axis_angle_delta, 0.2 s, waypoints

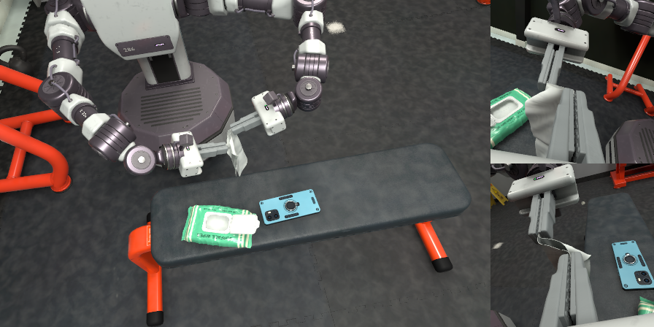R 598 224 606, -21 93 -31, 98 21 -1, 2. L 562 235 626, 17 -96 -21, -99 -17 0, 2. Camera 1094 235 1301, -53 3 -85, 16 98 -7

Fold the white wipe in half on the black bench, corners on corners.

right position: -1.1 -1.5 0.0; rotation: 0.01 0.03 -1.00 4.1; gripper: 0.0
left position: 0.0 -0.1 0.1; rotation: 0.73 -0.36 -0.58 0.2; gripper: 0.1
